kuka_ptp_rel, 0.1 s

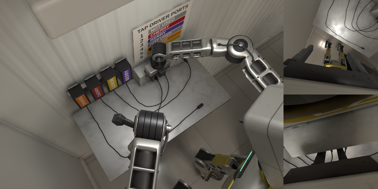R joints 96 23 -111 62 -75 77 -127, 568 -170 56, 0 0 -100, -29 -96 0, 33. L joints 138 38 -107 101 -51 98 -120, 374 152 325, 0 0 -100, 0 -100 0, 110. Torso joints 428. Base. Camera 314 254 967, 25 -31 -92, -78 -63 0

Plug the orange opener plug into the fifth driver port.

R: PTP_REL {A1 0.81, A2 0.45, A3 0.18, A4 0.95, A5 0.14, A6 0.59, A7 0.44}
L: PTP_REL {A1 0.03, A2 0.03, A3 0.01, A4 0.06, A5 0.01, A6 0.00, A7 0.04}
